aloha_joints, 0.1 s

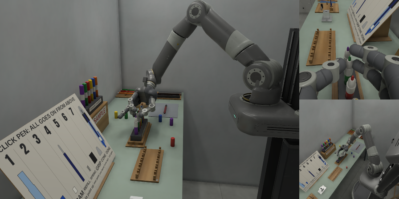R joints 38 47 12 104 29 86 -83, 568 -6 127, 13 90 -41, 99 -14 1, 8, tips 0 -17 176, 30 9 176, 0 15 179, -30 94 176. Torso joints 776. Base. Camera 365 950 522, 15 -94 -32, -99 -15 -1
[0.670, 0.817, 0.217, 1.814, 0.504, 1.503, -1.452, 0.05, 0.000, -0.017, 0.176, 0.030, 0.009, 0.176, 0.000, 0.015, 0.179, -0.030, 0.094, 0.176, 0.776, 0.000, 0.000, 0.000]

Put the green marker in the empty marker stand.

[0.654, 0.808, 0.206, 1.822, 0.512, 1.469, -1.440, 0.00, 0.000, -0.011, 0.174, 0.030, 0.010, 0.176, 0.000, 0.007, 0.176, -0.030, 0.095, 0.176, 0.776, 0.000, 0.000, 0.000]
